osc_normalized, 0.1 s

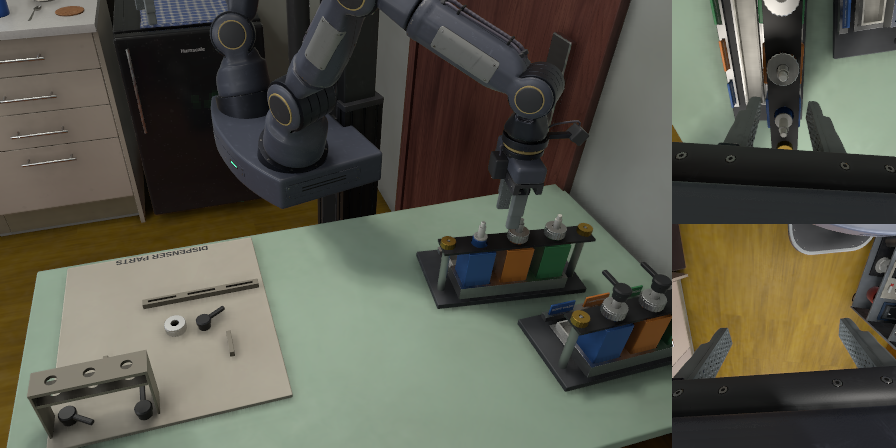R 250 -279 305, 0 0 -100, 0 100 0, 110. L -122 641 182, 0 1 -100, 42 91 1, 46. Base. Camera 510 1196 775, -37 -69 -62, -88 47 1

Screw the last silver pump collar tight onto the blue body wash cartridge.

[0.003, -0.002, -0.001, 0.000, 0.000, 0.000, -1.00, 0.144, -0.042, -0.022, 0.001, 0.000, 0.046, -0.02, 0.000, 0.000, 0.000]
